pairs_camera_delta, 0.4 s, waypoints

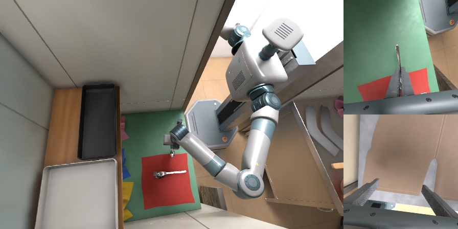R -13 -372 1173, -11 40 91, -14 -91 38, 128. L 7 189 1000, -11 40 91, 99 5 9, 5. Base. Camera 1850, 12 -40 -91

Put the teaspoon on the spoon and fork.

R: position x=+0 y=+0 z=+0 rotation rx=+0.0 ry=-0.1 rz=+0.0 | L: position x=+0 y=+37 z=-11 rotation rx=-2.8 ry=+10.3 rz=+24.2 grip=-1
